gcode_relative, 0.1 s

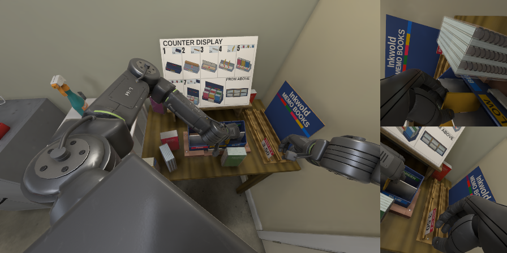R 463 -99 178, 0 0 -100, 94 34 0, 13, tips 12 27 104, 20 51 105, 5 52 105, -8 33 55, -18 33 50. L 504 102 66, 45 30 -84, -64 77 -7, 8, tips 12 -29 104, 21 -50 106, 4 -49 105, -8 -34 51, -17 -32 46. Base. Head 36 53. Camera 114 43 596, 49 35 -80, 59 -81 0

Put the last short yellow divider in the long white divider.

T1 G91 G1 X0.0 Y0.0 Z0.0 A0.0 B0.0 C0.0 S12.8
T2 G91 G1 X0.9 Y0.1 Z5.1 A-2.3 B2.7 C-0.1 S12.8
T2 M100 (thumb) 0.4 -1.3 0.0
T2 M100 (little) 0.1 0.0 1.1
